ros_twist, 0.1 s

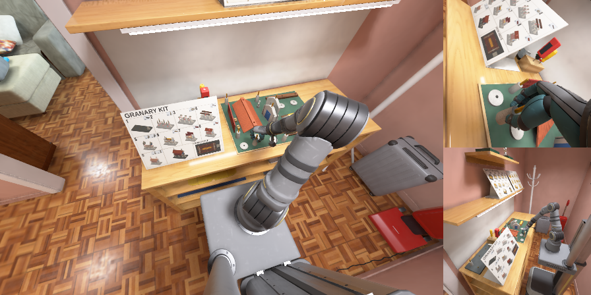R 390 -148 85, 0 0 -100, 84 55 0, 14, tips 13 26 105, 18 52 105, 4 53 105. Base. Head -15 58. Camera 6 140 716, 51 -14 -85, -26 -97 0

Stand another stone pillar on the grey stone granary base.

twist: {linear: {x: 0.042, y: 0.137, z: 0.164}, angular: {x: -0.01, y: -0.01, z: 0.26}}
gripper: {position: 0.001}
thumb: {thumb_x: 0.000, thumb_y: 0.000, thumb_z: 0.000}
index: {index_x: 0.000, index_y: 0.000, index_z: 0.000}
middle: {middle_x: 0.000, middle_y: 0.000, middle_z: 0.000}
cmd_vel: {linear: {x: 0.000, y: 0.000}, angular: {z: 0.00}}
head: {pan: 0.00, tilt: 0.00}
